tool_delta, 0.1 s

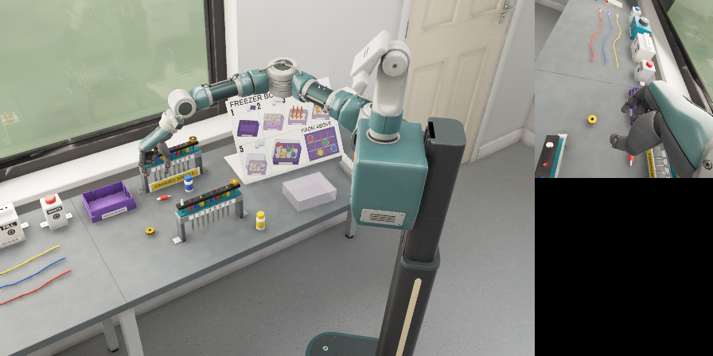R -330 958 1292, 7 97 -21, -98 3 -20, 25, tips 15 19 124, 15 74 125, 6 44 75, -10 40 66, -21 39 60. Base. Camera 1163, 0 61 80, 100 -1 0

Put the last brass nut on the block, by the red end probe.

R525527517502503486499t500500500i500499500m500500500r500500500l501500500 B500500500
